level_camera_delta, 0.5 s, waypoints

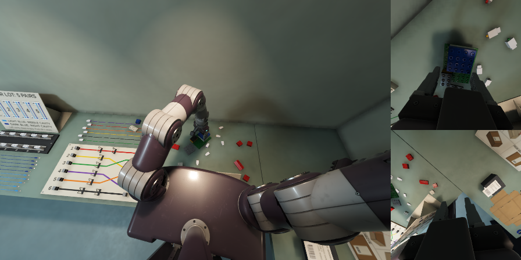R 467 523 90, 1 100 0, 75 -1 -66, 42. L 35 854 462, 0 100 0, 67 0 -74, 74. Base. Head 12 60. Camera 926, 0 87 50, 100 0 0

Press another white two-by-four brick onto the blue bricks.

R499500500 L327493523499553500500 B500500500
